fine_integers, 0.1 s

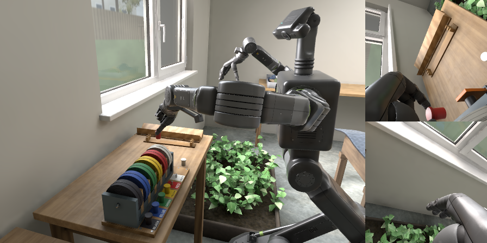R 330 -470 305, 0 0 -100, 91 -42 0, 96, tips 15 -12 123, 21 106 124, 4 106 125, -13 107 122, -28 104 102. L 523 167 189, 56 4 -83, -8 100 0, 8, tips 15 -32 124, 15 -64 125, 7 -45 63, -10 -42 56, -22 -41 51. Base. Camera 191 988 534, 26 -91 -33, -96 -28 1
33017,-47007,30461,-26422,-16917,41,9600,1494,-1204,12306,2111,10565,12424,395,10633,12532,-1254,10668,12163,-2814,10436,10223,52271,16726,18896,-957,25411,301,786,1486,-3151,12448,1505,-6401,12534,691,-4473,6252,-966,-4209,5621,-2189,-4132,5080,0,0,0

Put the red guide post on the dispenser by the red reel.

33004,-46995,30471,-26432,-16920,39,9600,1492,-1200,12307,2112,10562,12425,393,10631,12533,-1256,10666,12164,-2815,10434,10224,47981,21101,20260,-407,25468,120,0,1617,-4711,11975,1742,-4906,12122,685,-4493,6323,-976,-4187,5645,-2160,-4135,5077,19,-3,0
